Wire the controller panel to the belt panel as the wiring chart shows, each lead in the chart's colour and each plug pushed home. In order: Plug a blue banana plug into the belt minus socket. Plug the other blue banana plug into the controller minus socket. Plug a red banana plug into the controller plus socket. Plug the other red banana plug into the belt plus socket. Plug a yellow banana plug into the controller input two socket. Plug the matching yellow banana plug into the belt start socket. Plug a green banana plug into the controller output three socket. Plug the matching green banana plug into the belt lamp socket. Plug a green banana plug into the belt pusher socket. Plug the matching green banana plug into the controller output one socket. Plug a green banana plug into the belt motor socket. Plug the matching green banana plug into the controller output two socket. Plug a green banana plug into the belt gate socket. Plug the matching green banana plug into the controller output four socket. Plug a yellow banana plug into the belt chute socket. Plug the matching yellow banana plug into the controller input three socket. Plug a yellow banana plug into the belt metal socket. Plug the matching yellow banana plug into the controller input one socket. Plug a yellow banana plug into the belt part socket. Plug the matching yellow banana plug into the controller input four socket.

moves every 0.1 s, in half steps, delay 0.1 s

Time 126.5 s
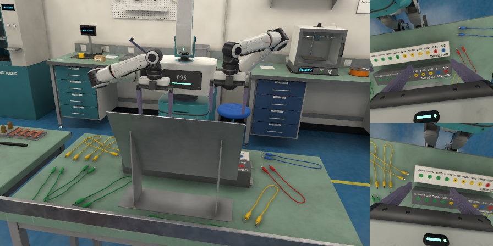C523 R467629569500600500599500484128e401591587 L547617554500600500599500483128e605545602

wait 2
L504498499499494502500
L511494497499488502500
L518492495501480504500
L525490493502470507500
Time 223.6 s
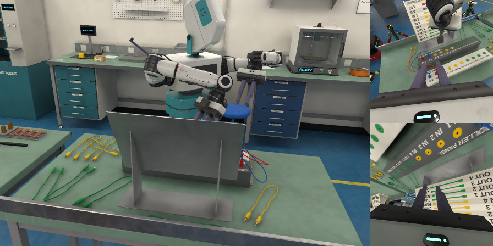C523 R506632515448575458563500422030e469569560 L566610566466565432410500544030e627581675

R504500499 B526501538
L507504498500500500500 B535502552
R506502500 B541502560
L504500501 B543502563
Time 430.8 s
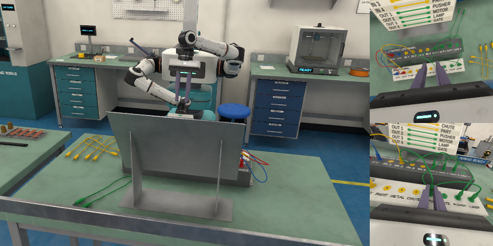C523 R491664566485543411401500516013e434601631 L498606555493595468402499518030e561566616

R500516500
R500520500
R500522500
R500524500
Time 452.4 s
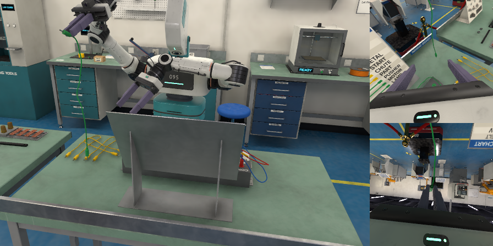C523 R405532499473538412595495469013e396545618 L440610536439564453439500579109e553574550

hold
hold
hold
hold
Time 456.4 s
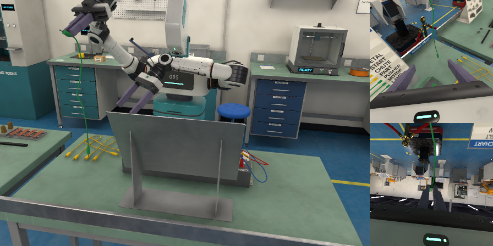C523 R405532499473538412595495469013e396545618 L440610536439564453439500579109e553574550

hold
hold
hold
hold
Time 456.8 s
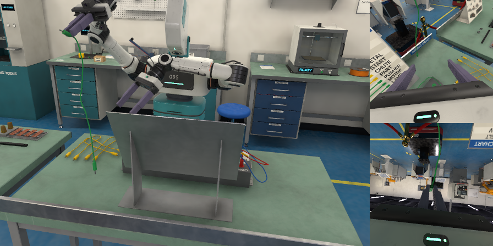C523 R405532499473538412595495469013e396545618 L440610536439564453439500579109e553574550

hold
hold
hold
hold
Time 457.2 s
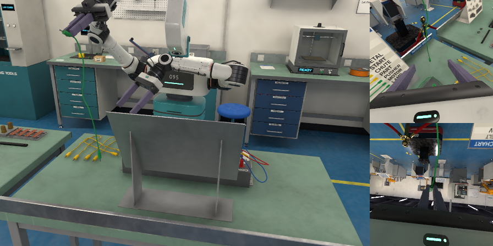C523 R405532499473538412595495469013e396545618 L440610536439564453439500579109e553574550

hold
hold
hold
hold
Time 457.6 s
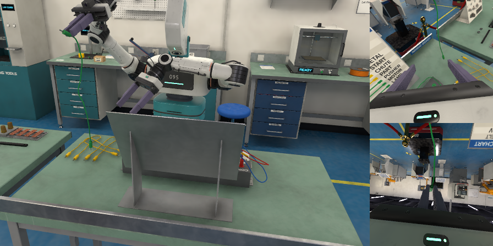C523 R405532499473538412595495469013e396545618 L440610536439564453439500579109e553574550

hold
hold
hold
hold
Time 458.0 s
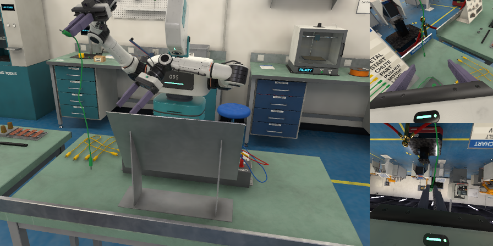C523 R405532499473538412595495469013e396545618 L440610536439564453439500579109e553574550

L496488486500506500500
L488474469500514500500
L478458448502524501500
L468446430502532501500
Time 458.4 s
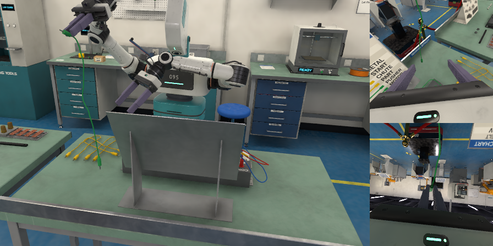C523 R405532500473538412595495469013e396545618 L438606531436565458445500584109e554575550

L457446425499534502500
L445454432498530501500
L426470445498518501500
L412486458
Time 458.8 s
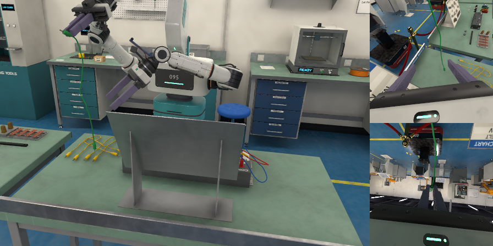C523 R405532499473538412595495469013e397545618 L428596516428565474466499594109e547578549

L404496466498502501500
L407500470498500501460
L425504486498498499460
L445504503498498499460
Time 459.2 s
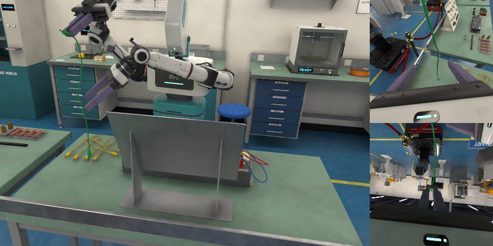C523 R405532499473538412595495469013e397545618 L407595509428565477468499595109e518577557

L466506517
L481510528
L488512534
L490514535
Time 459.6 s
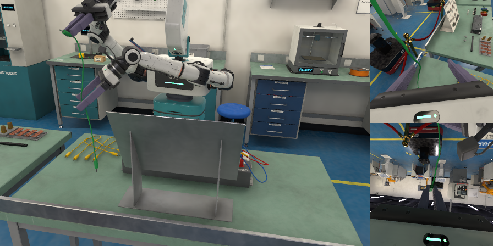C523 R405532499473538412595495469013e397545618 L401597513428565475467500594108e515578559

L492524529500500500460
L494536519500500500460
L499546510500500500462
L503554505
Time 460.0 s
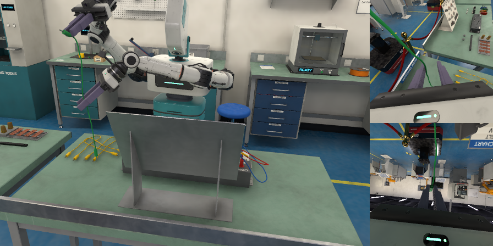C523 R405532500473538412595495469013e396545618 L400603518428564475467500594027e517579557

L503556503
L504558501
L501556502
L504558501
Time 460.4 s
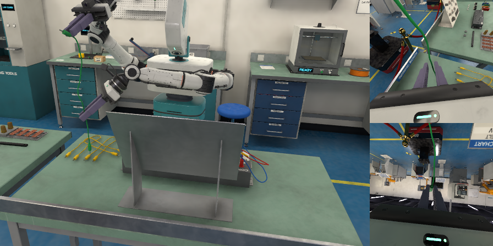C523 R405532499473538412595495469013e396545618 L400615519428564475467500594020e520585554

L504558501
L503558503
L503558503
L504556501
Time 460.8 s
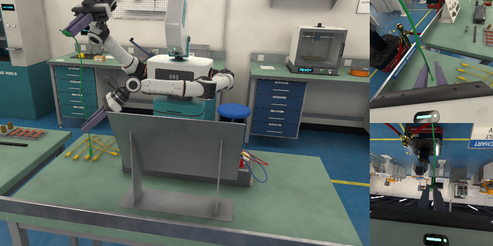C523 R405532499473538412595495469013e396545618 L401628519428564475467500594020e523591552

L501556502
L502556501500500500518
L504552499
L506546493
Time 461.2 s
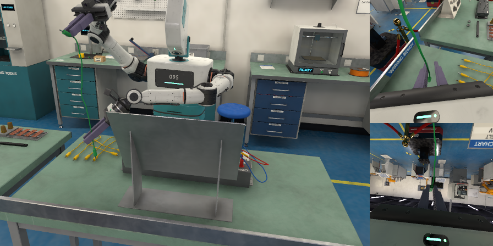C523 R405532499473538412595495469013e396545618 L402642519428564475467500594020e524599551

L509534484
L513520477
L514510473
L515506471
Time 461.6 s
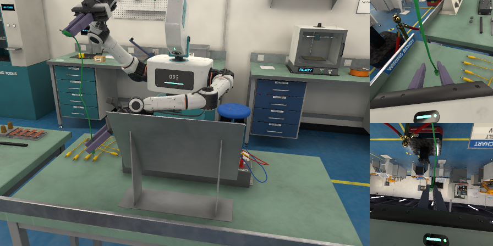C523 R405532499473538412595495469013e396545618 L404647515428564475467500594038e526602550

L514504475
L513502479
L509502482
L509502484
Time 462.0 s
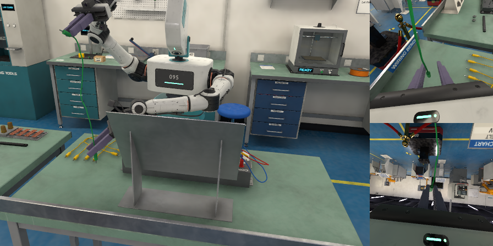C523 R405532499473538412595495469013e396545618 L407648510428564475467500594038e527603550

L507502490
L505500491
hold
hold
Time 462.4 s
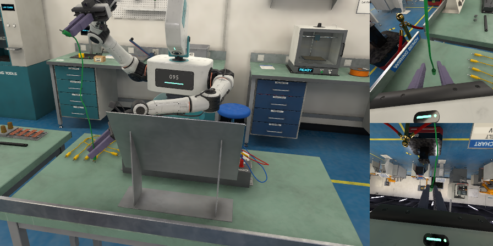C523 R405532499473538412595495469013e396545618 L408648508428564475467500594038e528603550

hold
hold
hold
hold
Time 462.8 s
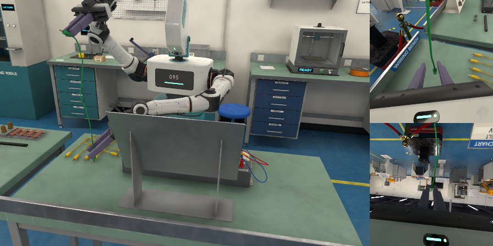C523 R405532499473538412595495469013e396545618 L408648508428564475467500594038e528603550

hold
hold
hold
hold
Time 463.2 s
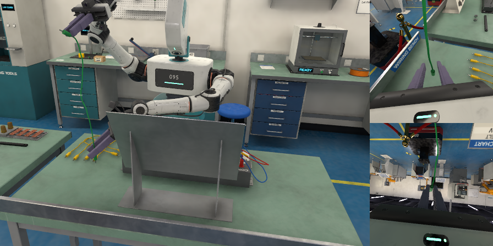C523 R405532499473538412595495469013e396545618 L408648508428564475467500594038e528603550

hold
L504506501500500500487
L507512504
L511520505
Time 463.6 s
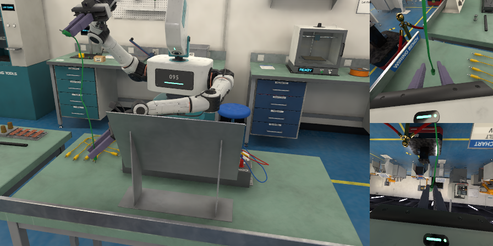C523 R405532499473538412595495469013e396545618 L408649508428564475467500594038e528604549

L513524506
L513522506
L509516505
hold
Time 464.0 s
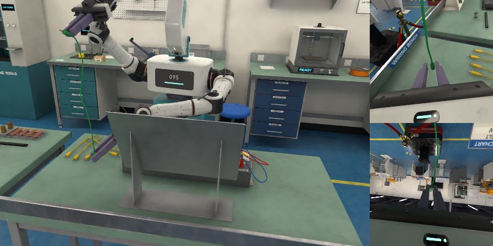C523 R405532499473538412595495469013e396545618 L411653510428564475467500594025e531606549

hold
L500500500500500500475
hold
hold
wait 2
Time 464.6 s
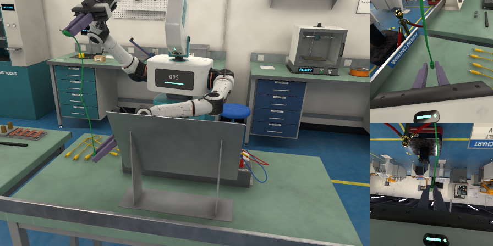C523 R405532499473538412595495469013e396545618 L411654510428564475467500594024e532606549

hold
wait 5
L500500500500500500515
L500500500500500500510
hold
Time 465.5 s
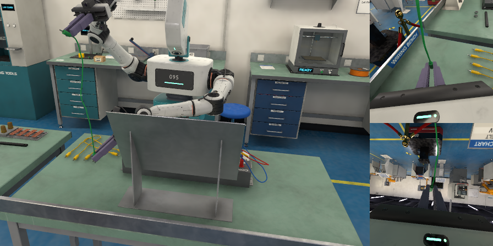C523 R405532499473538412595495469013e396545618 L411654510428564475467500594012e532606549

hold
hold
hold
hold
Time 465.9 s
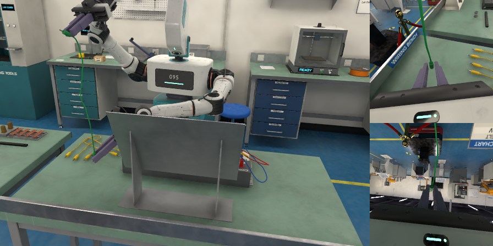C523 R405532499473538412595495469013e396545618 L411654510428564475467500594022e532606549

hold
L502498501
L504494501
L506492502
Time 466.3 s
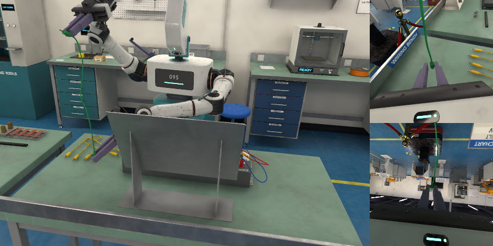C523 R405532499473538412595495469013e396545618 L411653510428564475467500594022e532606549

L506492502
L504494501
hold
hold
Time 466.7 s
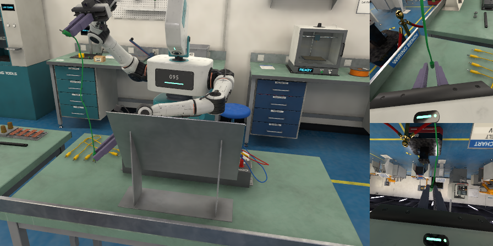C523 R405532499473538412595495469013e396545618 L412652510428564475467500594022e533605548

L500500500500500500478
hold
hold
hold
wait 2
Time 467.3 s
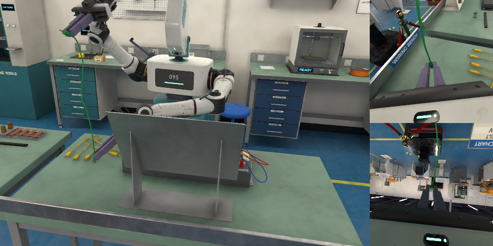C523 R405532499473538412595495469013e396545618 L412652510428564475467500594012e533605548

hold
hold
R498502501 L515492498e514490496
R494506500 L537484496e538482490
R489510501 L567472493
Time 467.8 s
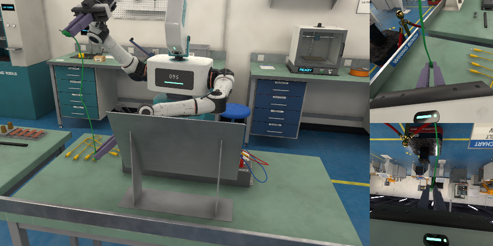C523 R405532500473538411595495469013e396544618 L415651510428564474467500594012e534604548

R485514502 L590466493
R480514503 L603454491
R480518503 L607454490
R481524501 L607454490
